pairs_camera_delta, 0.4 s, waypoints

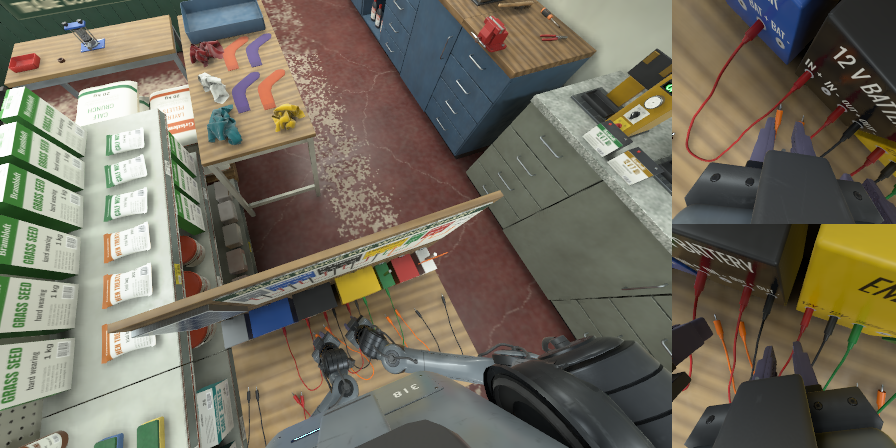R 59 395 892, -27 12 96, 66 -70 27, 26. L -62 448 872, -29 14 95, 59 -75 29, 26. Base. Camera 1060, 0 -36 -93

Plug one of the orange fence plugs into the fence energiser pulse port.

R: position x=-3 y=+1 z=+0 rotation rx=-0.1 ry=-0.1 rz=+0.1 | L: position x=-3 y=+1 z=+0 rotation rx=+0.0 ry=-0.1 rz=+0.1 | base forward=+0 left=+2 turn_left=+0.0
